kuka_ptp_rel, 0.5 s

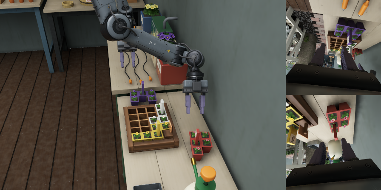R joints 19 17 -39 57 46 -76 71, 493 -407 965, 7 -63 -77, 99 11 0, 44. L joints -4 23 -67 99 -13 -34 3, 173 -107 978, 13 -66 -74, 98 19 0, 44. Torso joints 730. Camera 383 -1245 1669, -9 79 -61, 99 12 0

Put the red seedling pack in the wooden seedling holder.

R: PTP_REL {A1 1.84, A2 -1.53, A3 2.42, A4 -5.31, A5 -2.96, A6 2.92, A7 1.48}
